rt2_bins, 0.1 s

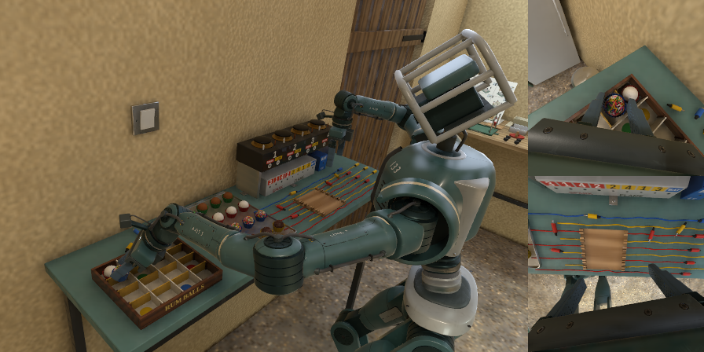R 357 -302 177, 0 -1 -100, 0 -100 1, 110. L 640 451 73, 60 28 -75, 43 -90 1, 40. Base. Camera 51 992 731, 36 -82 -45, -89 -45 10

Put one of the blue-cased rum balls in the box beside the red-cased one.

0 128 128 128 128 128 128 0 128 128 128 128 128 128 164 128 128 128
